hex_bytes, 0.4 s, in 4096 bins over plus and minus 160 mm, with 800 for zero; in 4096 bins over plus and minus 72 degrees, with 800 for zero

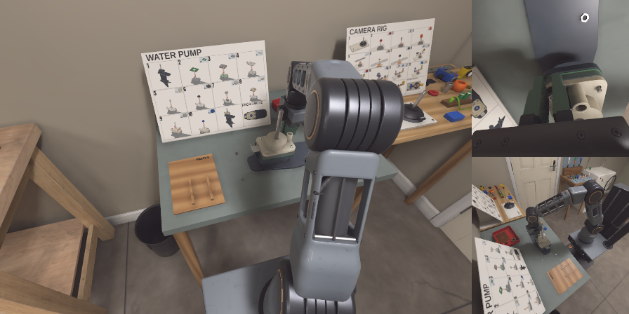R 171 493 550, -2 100 -2, 28 -2 -96, 9. Base. Head -14 49. Camera 590, 0 75 66, 100 0 0

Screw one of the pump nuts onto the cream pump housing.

800800800800800800BE9800800800800800
